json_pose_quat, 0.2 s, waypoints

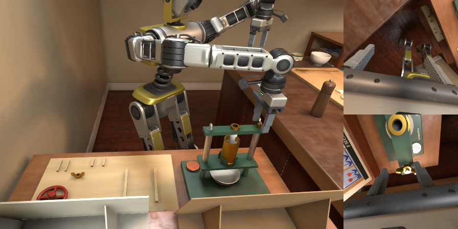R 563 -133 286, 0 0 -100, -78 63 0, 57. L 318 256 411, 0 0 -100, 0 -100 0, 110. Base. Camera 776 -801 703, -57 63 -54, 72 69 5
{"right": {"position": [0.563, -0.133, 0.286], "rotation": [0.001, -0.432, 0.902, 0.001], "gripper": 0.057}, "left": {"position": [0.318, 0.256, 0.411], "rotation": [0.000, 1.000, 0.001, 0.000], "gripper": 0.110}, "base": [0.000, 0.000, 0.000]}

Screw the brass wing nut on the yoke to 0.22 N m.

{"right": {"position": [0.565, -0.127, 0.287], "rotation": [0.002, -0.435, 0.900, 0.003]}}
